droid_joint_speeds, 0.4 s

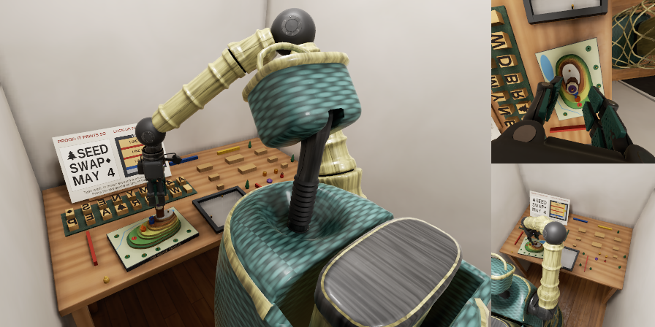R joints 150 3 45 114 -29 -50 -4, 562 105 168, 0 1 -100, -90 44 1, 48. Torso joints 516. Base. Camera -219 348 740, 69 -54 -49, -59 -80 5

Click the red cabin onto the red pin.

[0.22, 0.08, -0.39, 0.21, 0.18, 0.16, 0.64, 0.57, 0.001, 0.000, 0.000, 0.000]
